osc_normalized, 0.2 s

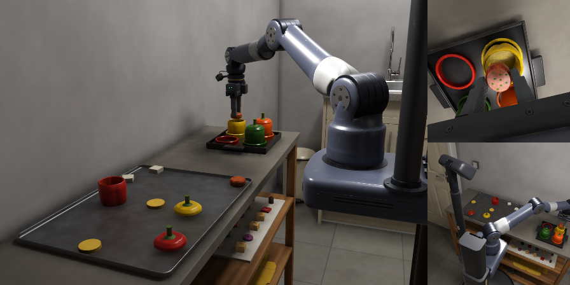R 552 -441 114, 0 1 -100, 1 -100 -1, 39. Base. Camera -5 1082 461, 38 -88 -28, -92 -39 -3

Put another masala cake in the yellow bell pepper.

[0.006, -0.049, -0.029, 0.000, 0.000, 0.000, 0.32, 0.000, 0.000, 0.000]
